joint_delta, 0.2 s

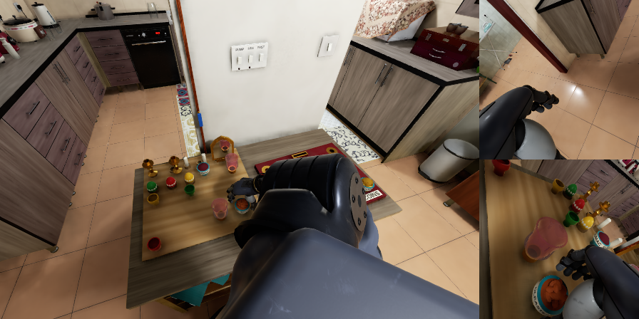R joints -36 7 40 124 48 -67 -36, 263 -409 69, 0 0 -100, 100 9 0, 71, tips 15 4 124, 22 89 126, 4 90 126, -13 90 121, -28 91 109. L joints 60 92 -67 141 52 -69 69, 400 340 297, 0 0 -100, -98 -20 0, 96, tips 15 12 123, 21 -106 124, 4 -106 125, -13 -107 122, -28 -104 102. Torso joints 815. Base. Head -61 47. Camera 88 -70 726, 33 -60 -73, -88 -48 0

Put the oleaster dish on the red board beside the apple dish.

R482520466465502559503501t500500500i500500500m500500500r500500500l500500500 L500500500500500500500500 B500500500
